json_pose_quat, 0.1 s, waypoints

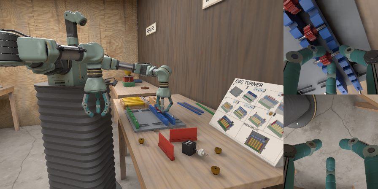R 340 -297 164, 0 0 -100, 43 -90 0, 37, tips 0 -26 146, 23 13 147, -23 13 147. L 540 146 53, -1 0 -100, 85 52 -1, 27, tips 0 25 147, 17 -9 146, -18 -9 147. Base. Camera 728 -919 387, -29 93 -21, 96 29 -2
{"right": {"position": [0.340, -0.297, 0.164], "rotation": [0.002, 0.975, 0.221, 0.000], "gripper": 0.037, "thumb": [0.000, -0.026, 0.146], "index": [0.023, 0.013, 0.147], "middle": [-0.023, 0.013, 0.147]}, "left": {"position": [0.540, 0.146, 0.053], "rotation": [0.006, -0.489, -0.872, 0.005], "gripper": 0.027, "thumb": [0.000, 0.025, 0.147], "index": [0.017, -0.009, 0.146], "middle": [-0.018, -0.009, 0.147]}, "base": [0.000, 0.000, 0.000]}

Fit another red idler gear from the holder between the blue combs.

{"right": {"gripper": 0.036, "index": [0.022, 0.013, 0.147]}, "left": {"position": [0.540, 0.146, 0.043], "gripper": 0.013, "thumb": [0.000, 0.026, 0.147], "index": [0.007, -0.007, 0.142], "middle": [-0.009, -0.008, 0.145]}, "base": [0.000, 0.000, -0.001]}
